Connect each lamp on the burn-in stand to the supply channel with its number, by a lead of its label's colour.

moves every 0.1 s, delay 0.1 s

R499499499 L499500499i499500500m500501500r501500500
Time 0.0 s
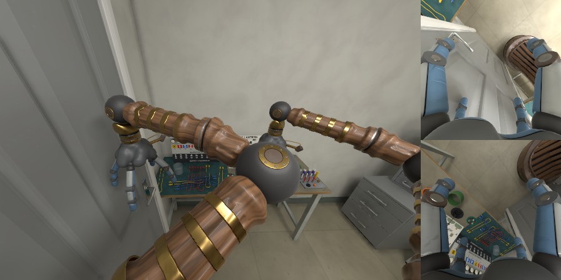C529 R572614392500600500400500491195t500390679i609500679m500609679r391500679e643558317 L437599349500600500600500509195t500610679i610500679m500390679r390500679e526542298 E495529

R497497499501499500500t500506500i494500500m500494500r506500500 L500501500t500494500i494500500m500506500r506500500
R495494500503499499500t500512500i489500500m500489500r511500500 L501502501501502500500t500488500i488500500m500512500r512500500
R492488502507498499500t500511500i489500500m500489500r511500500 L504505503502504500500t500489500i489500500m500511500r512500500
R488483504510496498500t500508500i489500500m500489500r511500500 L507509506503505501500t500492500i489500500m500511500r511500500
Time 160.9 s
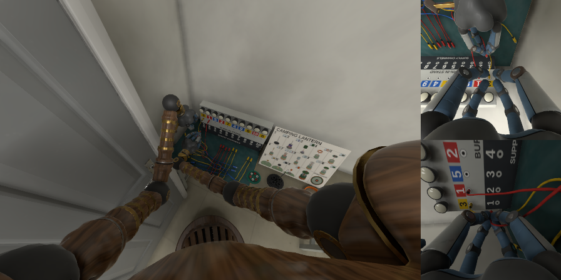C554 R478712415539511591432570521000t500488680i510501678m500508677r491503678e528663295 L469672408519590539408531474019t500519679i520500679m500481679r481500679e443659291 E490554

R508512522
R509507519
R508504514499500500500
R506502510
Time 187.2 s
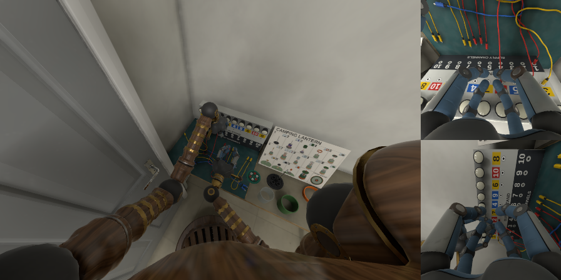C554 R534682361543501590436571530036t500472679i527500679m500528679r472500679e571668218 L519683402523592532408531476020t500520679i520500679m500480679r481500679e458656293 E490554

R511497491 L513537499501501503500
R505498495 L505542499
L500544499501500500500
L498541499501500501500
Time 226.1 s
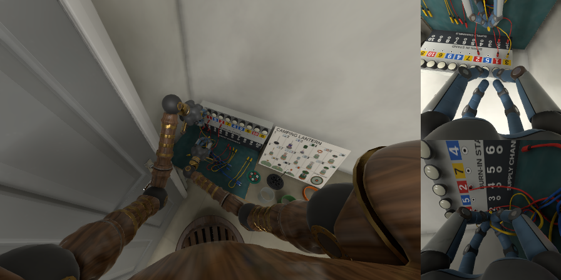C554 R496710402539510592430568522001t500487674i510500673m500508672r491500672e545673273 L486650401533578553417551478020t500520679i520500679m500480679r480500679e441661286 E490554

R512514528498502499500 L500486498506500504500
R511509525 L499493498
R510505520 L500498498
R507503513
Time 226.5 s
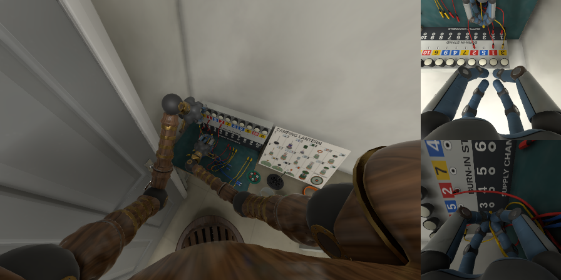C554 R501717414543511590433570524001t500487674i510500673m500508672r491500672e541670284 L485643401529575560413547483020t500520679i520500679m500480679r480500679e441661286 E490554

R505502508
R503501504
hold
hold
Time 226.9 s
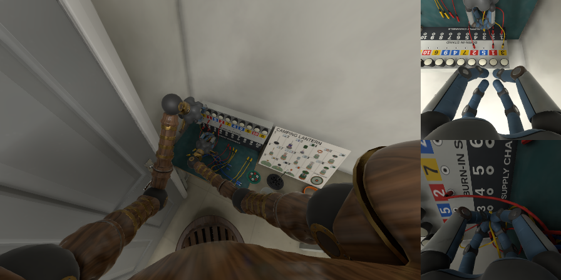C554 R504719419543511590433570523001t500487674i510500673m500508672r491500672e540669287 L485643401529575560414547483020t500520679i520500679m500480679r480500679e441661286 E490554

hold
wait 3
R502499502
R504499505
R505498507
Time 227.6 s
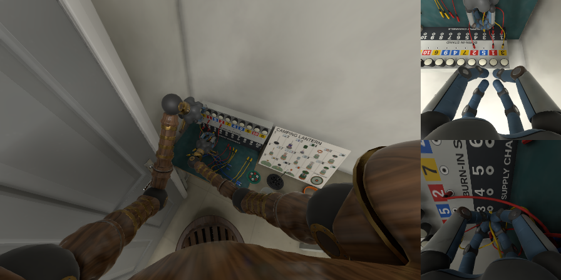C554 R504719419543512590433570523001t500487674i510500673m500508672r491500672e540669287 L485643401529575560414547483020t500520679i520500679m500480679r480500679e441661286 E490554

R505499508
R504500507
R504500507
R505500507
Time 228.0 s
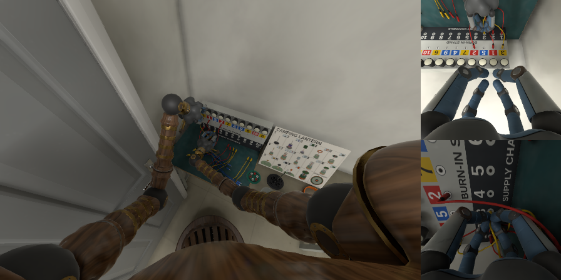C554 R506719423543512590433570523001t500488674i510500673m500508672r491500672e540668289 L485643401529575560414547483020t500520679i520500679m500480679r480500679e441661286 E490554

R506499509500501500500
R507499510
R509498511
R509498512
